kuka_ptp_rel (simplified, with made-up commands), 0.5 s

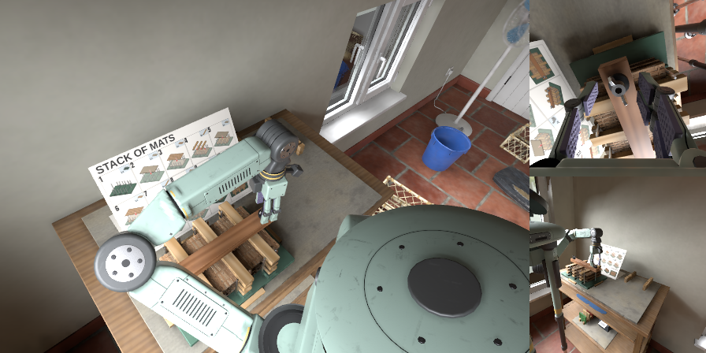R joints -4 115 63 118 55 100 16, 379 -319 191, 0 0 -100, -66 75 0, 53. Torso joints 619. Base. Camera 294 171 891, 13 -64 -76, -94 -31 11

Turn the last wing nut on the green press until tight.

PTP_REL {A1 -0.41, A2 0.07, A3 0.00, A4 0.30, A5 -0.15, A6 -0.41, A7 -64.18}
SET_torso({t1 1.0})
